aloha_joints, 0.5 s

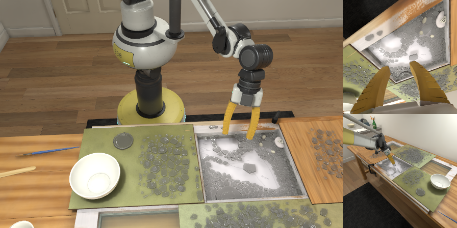R joints -77 53 119 -17 76 52, 280 726 104, 34 17 -93, -45 89 0, 58. Torso joints 69. Camera 826 926 817, -49 -44 -75, -67 75 0
[-1.337, 0.925, 2.079, -0.303, 1.324, 0.909, 0.52, 0.069]

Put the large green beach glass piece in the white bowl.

[-1.340, 1.243, 1.965, -0.340, 1.271, 0.866, 0.52, 0.069]
